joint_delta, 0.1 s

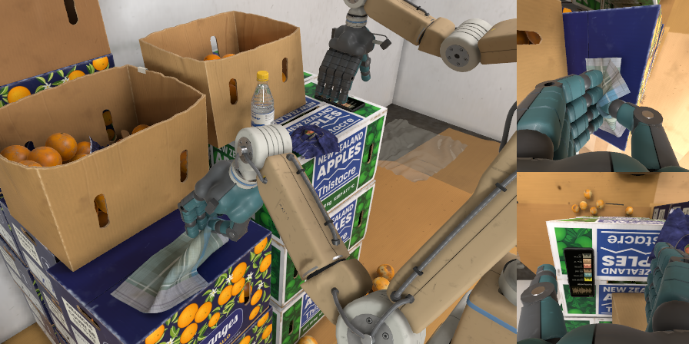R joints 59 22 49 20 -108 -87, 681 -311 1003, -1 0 -100, 0 100 0, 156, tips 0 -96 181, 43 93 184, 14 93 184, -14 93 184, -43 93 184. L joints 11 33 113 26 -92 22, 542 374 950, 48 7 -87, -86 -12 -49, 0, tips 0 6 175, 43 -11 183, 14 -11 183, -14 -11 183, -43 -11 183. Torso joints 585. Camera -17 809 1569, 57 -59 -57, -72 -70 0

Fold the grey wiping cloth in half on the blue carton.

R500499500499501500500t500500500i500500500m500500500r500500500l500500500 L376504593470608508500t500484492i500509496m500509496r500509496l500509496
